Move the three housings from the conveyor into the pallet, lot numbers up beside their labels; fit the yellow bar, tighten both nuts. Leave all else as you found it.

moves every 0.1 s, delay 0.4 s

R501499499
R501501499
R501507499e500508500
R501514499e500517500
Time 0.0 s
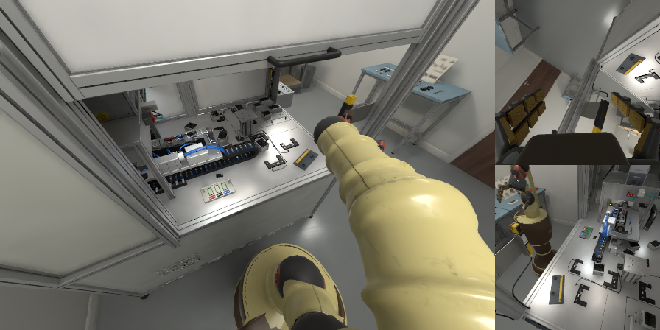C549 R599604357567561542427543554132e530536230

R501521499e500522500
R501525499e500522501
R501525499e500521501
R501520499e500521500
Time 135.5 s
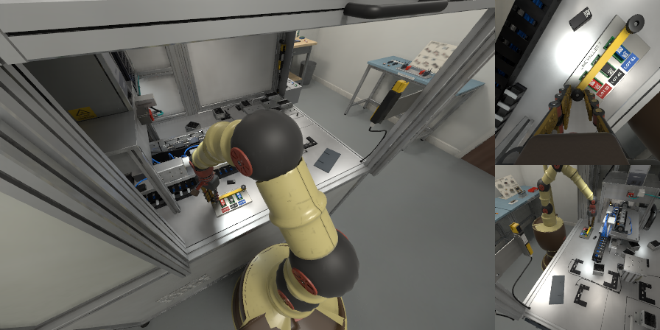C549 R458682352500600499581499441026e510543294

R503498501501534500500
R502498501
hold
hold
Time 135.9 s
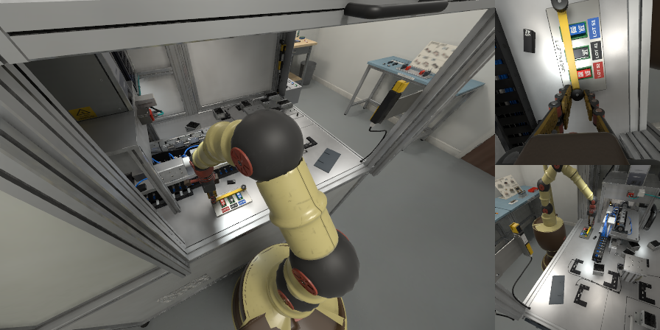C549 R458682352500600499514499401027e510543294

R502498501501501499510
hold
hold
hold
hold
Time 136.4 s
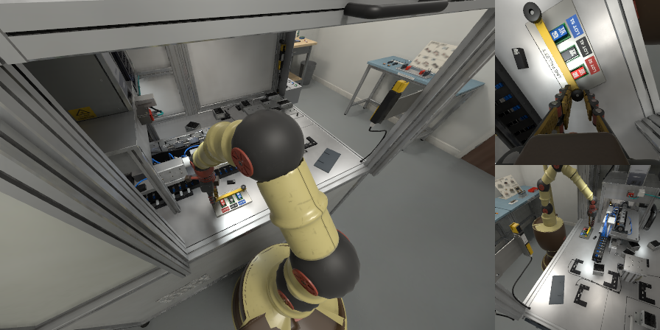C549 R458682352500600499503499400026e510543294

hold
R500498499
hold
hold
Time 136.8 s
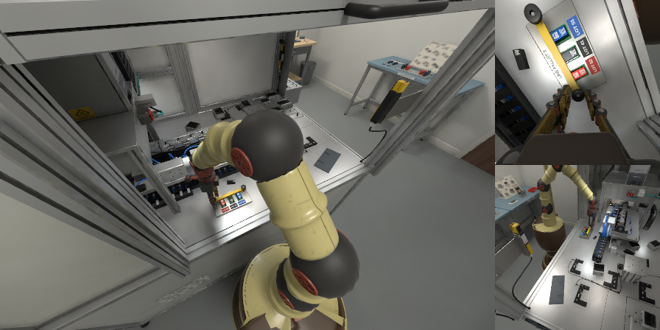C549 R458682352500600500503500400036e510543293

hold
R502493500500489501504
R502487500500477501500
R504482501500465500500
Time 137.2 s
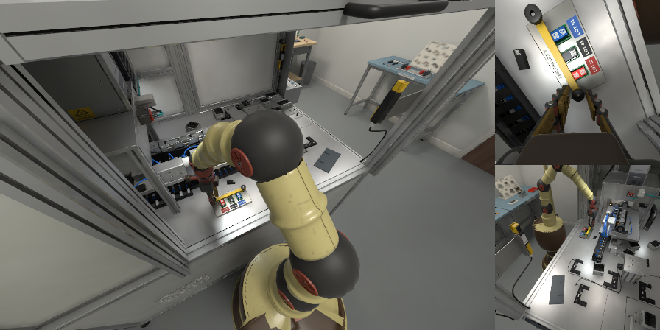C549 R458682352501600500503500400036e510543293

R510481503499457499500
R522486510499452500500
R535493516499451500500
R542497519499450500500
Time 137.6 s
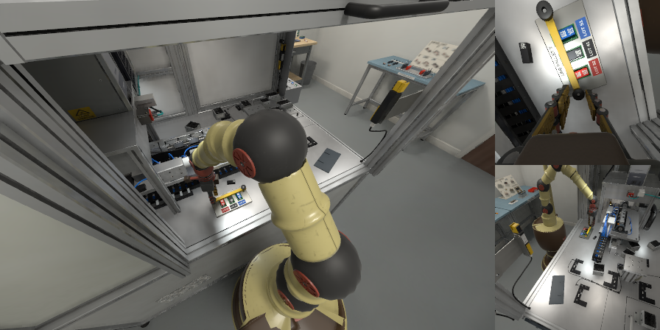C549 R458679352500600501526501403037e512541291

R542497520500450500500
R539498519500450500500
R536499517500450499500
R535499516500450499500
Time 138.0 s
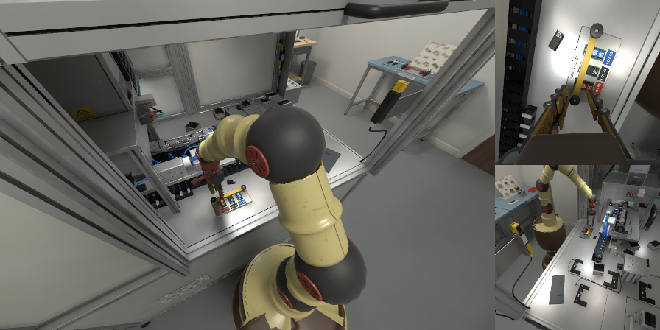C549 R469675357500600500583500444040e518539291

R534500515501451499500
R528505513501454500500
R520510509500458500500
R511514504500467499500
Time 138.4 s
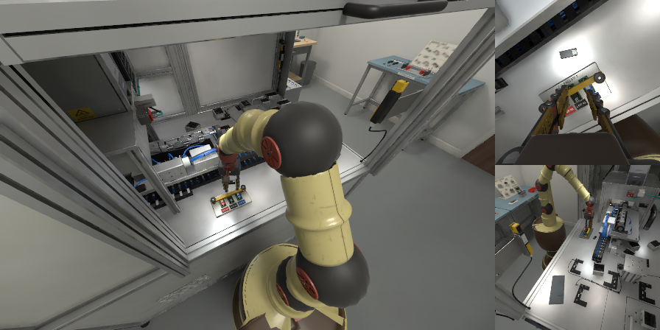C549 R485674365499600499599501516040e523539293

R504514501501477499500
R500510499501486499500
R500504499500492500500
R501501499
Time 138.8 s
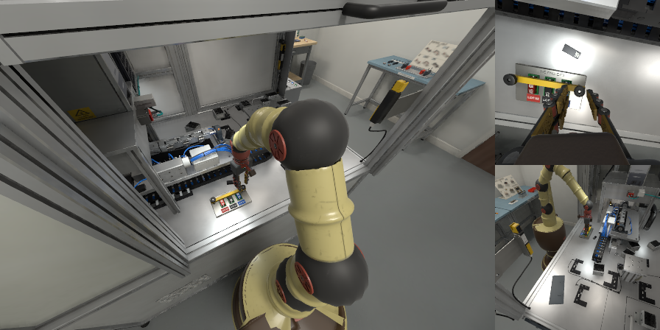C549 R495679370499600499565501576040e524541297

hold
hold
hold
R501498499501500500460
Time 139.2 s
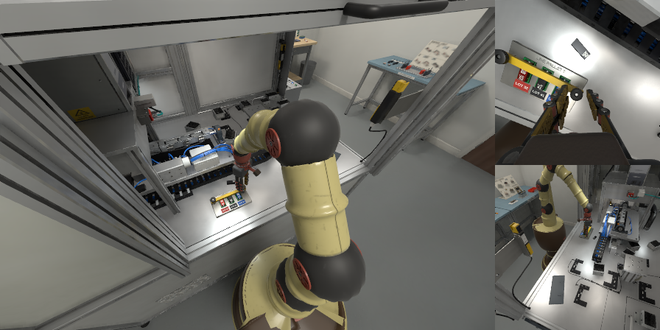C549 R495682370500600500553500585040e524542299

hold
R501498499500500500500
hold
hold
hold
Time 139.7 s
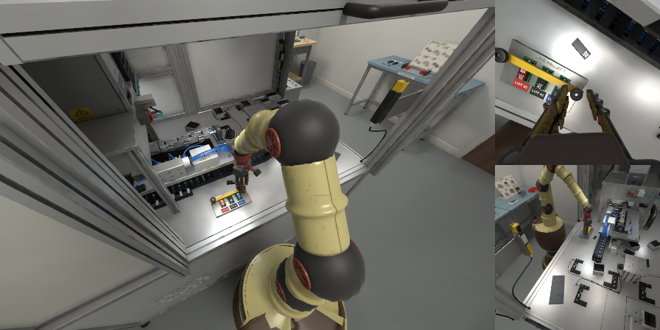C549 R495682370500600500553500585040e524541298

hold
hold
R502499501500512500500
R502499501500533500500
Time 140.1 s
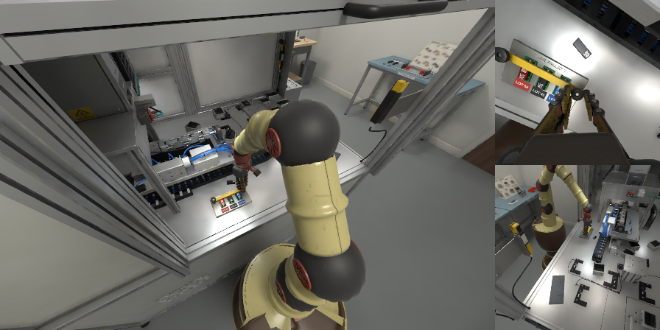C549 R495682370500600500553500585026e524542299

R502499501501549500500
R502499501501554500500
R502499501501555499500
R502499501501555499500
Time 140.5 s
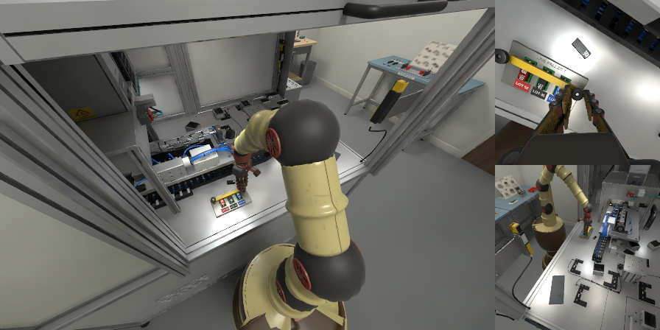C549 R495682370500600500564500577026e524542299

R502499502501555499500
R502499501501555500500
R502499501501555500500
R502499501501555500500
